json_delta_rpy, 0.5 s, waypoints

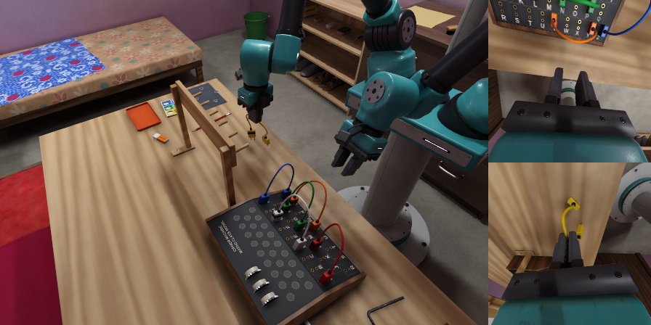R 587 -249 137, 6 0 -100, -100 -4 -6, 3. L 568 73 162, 41 -6 -91, -12 -99 1, 24. Camera 1038 348 689, -39 -59 -71, -80 60 -5

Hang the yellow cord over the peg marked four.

{"right": {"position": {"x": 71.0, "y": -9.8, "z": 94.6}, "rotation": {"roll": 0.8, "pitch": -11.6, "yaw": -9.1}, "grip": 0.00}, "left": {"position": {"x": 0.1, "y": 0.1, "z": -0.1}}}
